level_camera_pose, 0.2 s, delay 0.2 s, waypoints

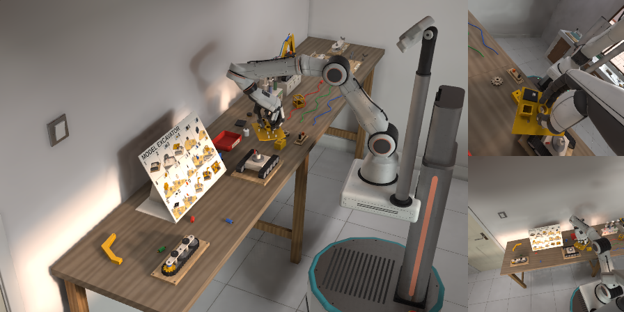R 151 1292 2345, 0 100 3, 99 0 -12, 24, tips 22 41 176, 33 85 178, 9 86 177, -14 60 79, -31 60 72. Base. Camera 1447, 0 53 85, 100 0 0
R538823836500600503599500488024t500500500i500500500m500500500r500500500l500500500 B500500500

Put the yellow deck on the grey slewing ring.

R532823822500600502591500458009t501518495i499492497m500491496r500501500l501500500
